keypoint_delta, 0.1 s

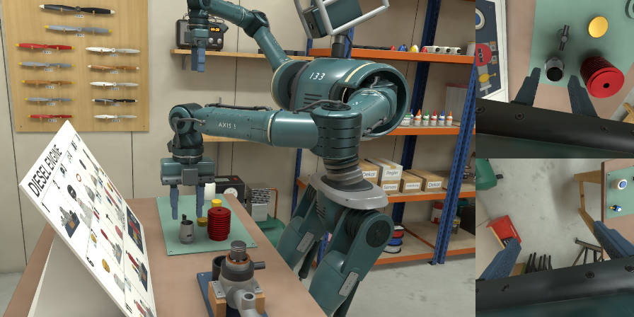R -133 35 1284, 0 100 0, 29 0 -96, 110. L -96 333 764, 1 100 0, 96 -1 27, 42. Base. Camera 403, 1 26 97, 100 -5 0

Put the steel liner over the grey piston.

R500500500 L500507498 B500500500
